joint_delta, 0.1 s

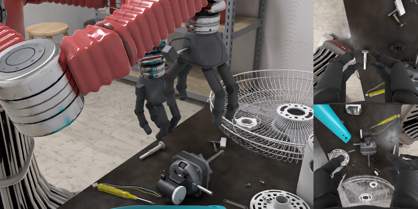R joints 95 63 -61 104 -91 109 94, 535 -372 199, 0 0 -100, -59 81 0, 100, tips 18 -58 147, 18 58 147, -18 58 147, -18 -58 147. L joints 102 -18 -94 71 -99 89 34, 479 -206 63, 9 5 -99, 57 -82 1, 21, tips 18 19 147, 18 -18 147, -18 -18 147, -18 18 147. Torso joints 190. Camera 375 -1018 521, 11 89 -43, 99 -13 -2

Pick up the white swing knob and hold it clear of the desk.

R500500499499500499500501t500500500i500501500m500501500r500499500 L485497487489494490489501t500501500i500500499m500500499r500500499
